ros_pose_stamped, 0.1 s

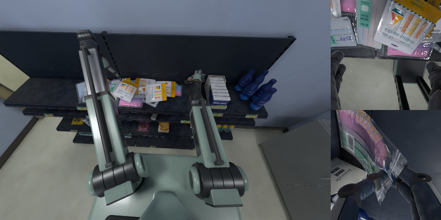R 704 -209 184, 92 -30 -26, 35 30 89, 0, tips 0 -5 144, 12 8 149, -12 7 148. L 586 410 218, 0 0 -100, 0 -100 0, 126, tips 0 75 145, 12 -74 147, -12 -74 147. Camera 31 4 713, 55 3 -84, 5 -100 0
right_pose: {position: {x: 0.7036, y: -0.2085, z: 0.1840}, orientation: {x: 0.535, y: 0.585, z: 0.252, w: 0.555}}
right_gripper: {position: 0.0000}
right_thumb: {thumb_x: 0.0000, thumb_y: -0.0046, thumb_z: 0.1445}
right_index: {index_x: 0.0115, index_y: 0.0080, index_z: 0.1490}
right_middle: {middle_x: -0.0115, middle_y: 0.0066, middle_z: 0.1479}
left_pose: {position: {x: 0.5857, y: 0.4096, z: 0.2180}, orientation: {x: 1.000, y: 0.000, z: 0.000, w: 0.000}}
left_gripper: {position: 0.1261}
left_thumb: {thumb_x: 0.0000, thumb_y: 0.0751, thumb_z: 0.1454}
left_index: {index_x: 0.0115, index_y: -0.0741, index_z: 0.1465}
left_middle: {middle_x: -0.0115, middle_y: -0.0741, middle_z: 0.1465}

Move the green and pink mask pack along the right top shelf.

right_pose: {position: {x: 0.6864, y: -0.2084, z: 0.1708}, orientation: {x: 0.559, y: 0.629, z: 0.209, w: 0.499}}
right_thumb: {thumb_x: 0.0000, thumb_y: 0.0122, thumb_z: 0.1352}
right_index: {index_x: 0.0115, index_y: -0.0117, index_z: 0.1392}
right_middle: {middle_x: -0.0115, middle_y: -0.0121, middle_z: 0.1390}
